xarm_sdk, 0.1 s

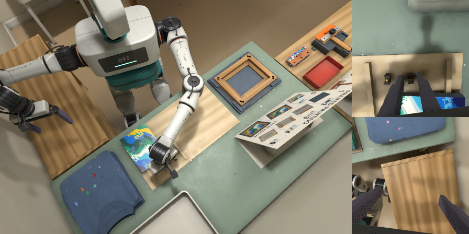R 310 -370 207, 0 0 -100, 0 -100 0, 128. L 584 38 31, 0 0 -100, 45 -89 0, 29. Base. Camera 764 84 1027, -37 6 -93, 29 95 -5
right.set_servo_cartesian([310.0, -369.8, 206.6, -180.0, 0.0, -0.1])
right.set_gripper_position(850)
left.set_servo_cartesian([584.2, 38.0, 30.9, 180.0, -0.1, 27.1])
left.set_gripper_position(191)
base.move(0.0, 0.0, 0.0)

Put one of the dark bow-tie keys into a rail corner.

left.set_servo_cartesian([584.1, 37.9, 31.2, 180.0, -0.1, 27.0])
left.set_gripper_position(0)
